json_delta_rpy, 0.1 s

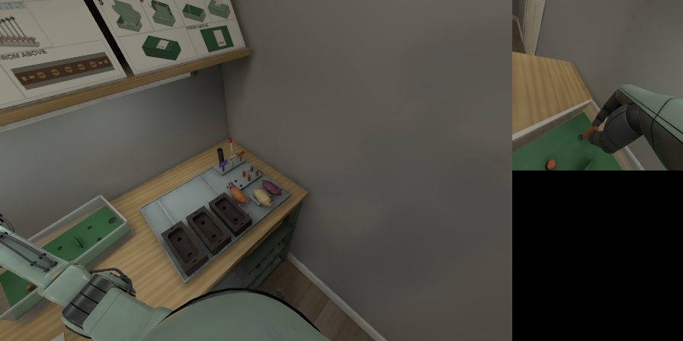R 527 662 120, 2 5 -100, 44 90 5, 1, tips 20 41 148, 22 69 150, 8 54 76, -13 51 67. Base. Camera 108 -21 748, 68 -19 -71, -27 -96 0

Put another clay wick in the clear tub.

{"arm": {"position": {"x": -0.4, "y": -0.2, "z": -5.2}, "grip": 0.00}}
